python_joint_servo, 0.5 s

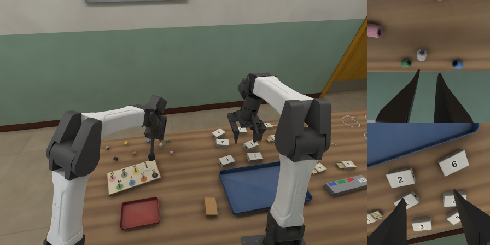R joints 0 23 77 79 89 0, 395 -296 919, 1 2 -100, 0 100 2, 75. L joints 30 31 86 30 102 12, 502 70 846, 56 -9 -82, 24 97 5, 28. Camera -76 -7 1453, 75 -6 -66, -8 -100 0
right.servo_j([0.000, 0.403, 1.345, 1.379, 1.549, 0.003])
right.gripper.move(0.075)
left.servo_j([0.531, 0.546, 1.494, 0.532, 1.776, 0.214])
left.gripper.move(0.028)

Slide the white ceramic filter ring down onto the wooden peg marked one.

left.servo_j([0.537, 0.548, 1.522, 0.500, 1.784, 0.227])
